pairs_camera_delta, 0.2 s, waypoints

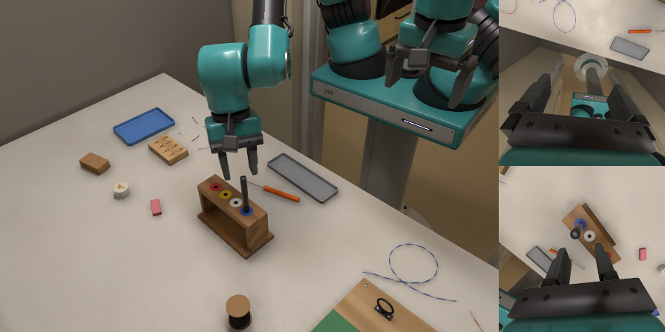R -19 4 788, 12 89 45, -97 19 -12, 41. L 278 -127 665, 7 75 66, -74 -41 54, 94. Camera 690, -7 -75 -66

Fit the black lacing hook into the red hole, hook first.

R: position x=-11 y=+1 z=-3 rotation rx=-0.9 ry=-10.2 rz=-9.0
